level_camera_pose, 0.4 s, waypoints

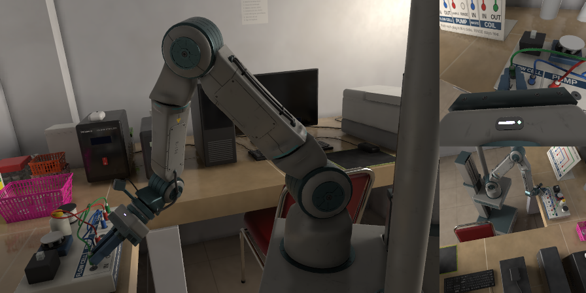R -314 409 581, -70 49 -53, -60 1 80, 11. Base. Camera 486, -2 29 96, 100 8 0
R422602395430549447440501580011 B500500500

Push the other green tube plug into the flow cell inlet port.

R421603395430549447440501580000
